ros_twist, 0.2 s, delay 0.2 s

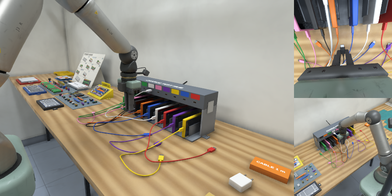R 533 34 82, 0 0 -100, -1 -100 0, 15. Base. Camera 89 -596 344, 63 73 -28, 76 -65 1

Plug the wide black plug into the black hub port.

twist: {linear: {x: 0.039, y: 0.070, z: 0.131}, angular: {x: 0.00, y: 0.00, z: 0.04}}
gripper: {position: 0.000}
cmd_vel: {linear: {x: 0.000, y: 0.000}, angular: {z: 0.00}}
